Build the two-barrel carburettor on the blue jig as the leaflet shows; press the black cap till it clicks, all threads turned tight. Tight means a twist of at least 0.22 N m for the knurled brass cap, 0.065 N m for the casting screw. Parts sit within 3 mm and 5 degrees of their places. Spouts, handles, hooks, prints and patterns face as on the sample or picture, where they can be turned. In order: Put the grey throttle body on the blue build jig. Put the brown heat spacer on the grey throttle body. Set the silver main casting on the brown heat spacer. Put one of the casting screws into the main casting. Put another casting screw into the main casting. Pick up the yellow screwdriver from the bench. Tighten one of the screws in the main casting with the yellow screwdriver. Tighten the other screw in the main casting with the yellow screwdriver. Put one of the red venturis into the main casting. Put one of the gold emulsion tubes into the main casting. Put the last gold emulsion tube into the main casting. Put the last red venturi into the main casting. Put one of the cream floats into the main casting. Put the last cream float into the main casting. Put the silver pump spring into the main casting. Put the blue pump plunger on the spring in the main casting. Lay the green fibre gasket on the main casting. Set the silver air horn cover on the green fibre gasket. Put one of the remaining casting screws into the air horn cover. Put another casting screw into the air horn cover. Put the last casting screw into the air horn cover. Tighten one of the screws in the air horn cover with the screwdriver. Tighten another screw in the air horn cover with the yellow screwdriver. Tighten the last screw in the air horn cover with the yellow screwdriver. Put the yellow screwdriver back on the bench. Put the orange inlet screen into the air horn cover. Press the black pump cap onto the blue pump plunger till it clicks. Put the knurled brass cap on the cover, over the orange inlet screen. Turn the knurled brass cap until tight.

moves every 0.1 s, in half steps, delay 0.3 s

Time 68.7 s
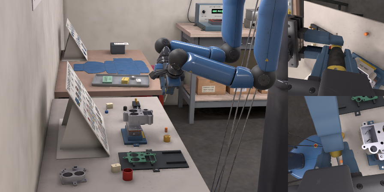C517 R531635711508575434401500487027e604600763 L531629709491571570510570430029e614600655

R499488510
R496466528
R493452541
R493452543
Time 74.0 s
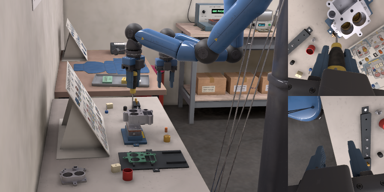C517 R530639753500600500401500487046e607599763 L493629714500600500433500426029e565581680

L502514500
L500506500
L500502500500500500500
hold
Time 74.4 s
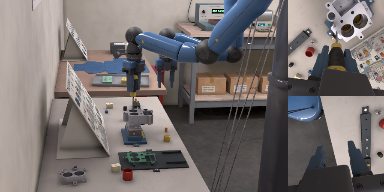C517 R530639753500600500401500487046e607599763 L494633714500600500433500426029e566582679

hold
L500504500500546500500
L500504500500592500500
L500504498500608500500
L500504498500610500500
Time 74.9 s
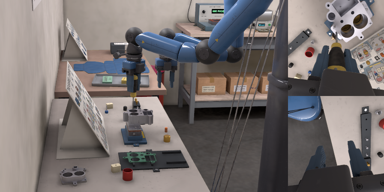C517 R530639753500600500401500487046e607599763 L494633714500600500430500429029e565582679

L500504498500612500500
L500504498500612500500
L498502498500610500500
L498502498500610500500
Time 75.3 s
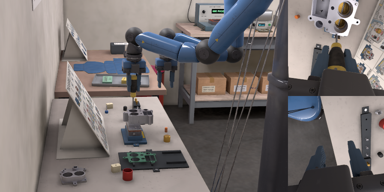C517 R530639753500600500401500487046e607599763 L494633714500600500400500502029e566582679

L498502498500610500500
L498502498500612500500
L498502500500612500500
L498502500500610500500
